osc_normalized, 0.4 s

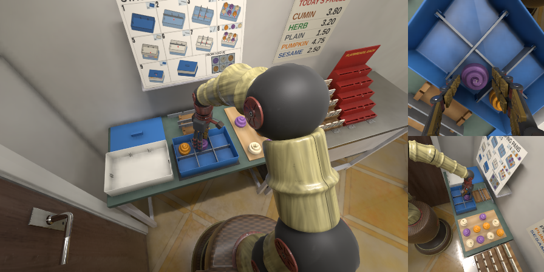R 517 186 52, -7 4 -100, -87 49 8, 68. Base. Camera 49 191 768, 57 -2 -82, -3 -100 0

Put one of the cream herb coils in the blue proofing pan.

[-0.004, -0.002, 0.131, 0.000, 0.000, 0.000, -0.03, 0.000, 0.000, 0.000]
